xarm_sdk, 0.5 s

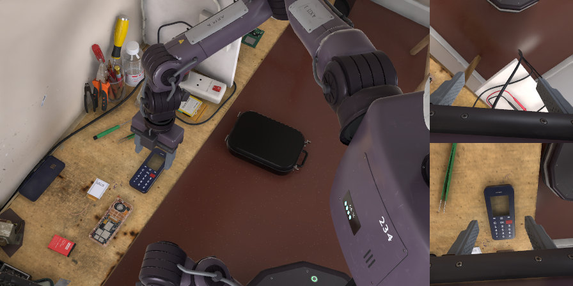R 379 -413 56, 11 11 -99, -71 71 0, 70. L 441 -42 156, 0 0 -100, 0 100 0, 110. Camera 527 279 1337, -20 -47 -86, -96 25 9
right.set_servo_cartesian([379.2, -412.5, 55.9, 179.9, 8.7, -135.1])
right.set_gripper_position(541)
left.set_servo_cartesian([441.1, -42.2, 155.7, 179.9, -0.1, -180.0])
left.set_gripper_position(850)

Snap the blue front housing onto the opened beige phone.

right.set_servo_cartesian([387.1, -404.9, 33.1, 179.8, 8.7, -135.1])
left.set_servo_cartesian([441.3, -42.2, 155.7, 179.9, -0.1, -180.0])
